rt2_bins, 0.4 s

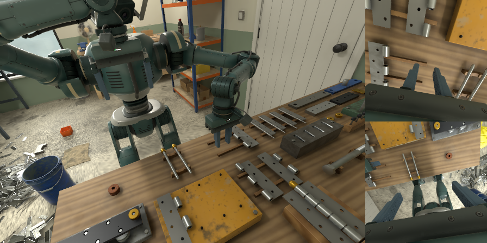R 351 -38 330, 0 0 -100, 0 -100 0, 110. L 437 216 88, 1 1 -100, 0 -100 -1, 32. Base. Camera 820 -66 509, -77 28 -57, 41 91 -10

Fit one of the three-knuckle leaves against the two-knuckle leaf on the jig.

0 128 128 128 128 128 128 0 96 193 124 128 128 128 181 128 128 128
